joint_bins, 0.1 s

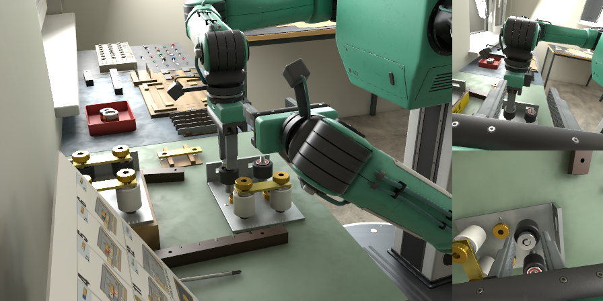R joints 88 -1 -88 78 88 -91 84, 564 138 79, -1 1 -100, -10 -100 -1, 37. L joints 33 37 1 92 128 -96 -54, 554 299 232, -10 -99 -5, -100 10 1, 58. Torso joints 486. Base. Camera 879 964 504, -32 -85 -42, -93 36 -3

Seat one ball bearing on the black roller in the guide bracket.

128 128 128 128 128 128 128 86 128 128 128 128 128 128 128 135 128 128 128 128
